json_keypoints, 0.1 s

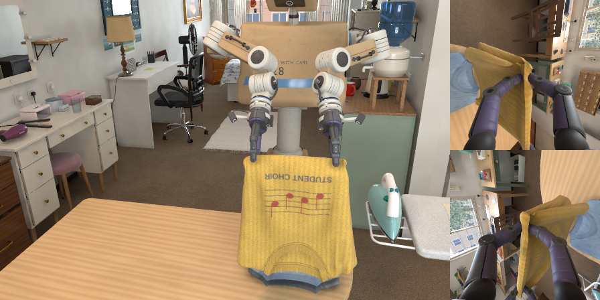R 654 -88 412, 71 -6 -70, -69 6 -72, 1, tips 0 -10 143, 0 8 144. L 673 121 414, 72 6 -69, 69 -6 72, 2, tips 0 11 144, 0 -8 144. Base. Camera 1628 -16 831, -92 -14 -37, -14 99 -3
{"right": {"points": [568.0, -80.8, 495.7, 661.2, -88.9, 419.7, 646.4, -87.7, 404.4], "thumb": [0.0, -10.2, 143.5], "index": [0.0, 7.7, 143.7]}, "left": {"points": [586.4, 114.2, 496.9, 680.7, 120.3, 422.2, 665.2, 121.7, 406.1], "thumb": [0.0, 10.7, 143.7], "index": [0.0, -8.2, 143.8]}, "base": [0.0, 0.0, 0.000]}

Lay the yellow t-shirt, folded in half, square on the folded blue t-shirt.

{"right": {"points": [568.0, -81.1, 495.7, 660.6, -89.0, 419.2, 646.7, -87.9, 404.8], "thumb": [0.0, 11.9, 131.1], "index": [0.0, -23.2, 123.5]}, "left": {"points": [586.2, 114.3, 497.1, 679.8, 120.6, 421.5, 665.9, 121.8, 407.1], "thumb": [0.0, -12.3, 130.7], "index": [0.0, 24.2, 122.7]}, "base": [-0.1, 0.2, 0.000]}
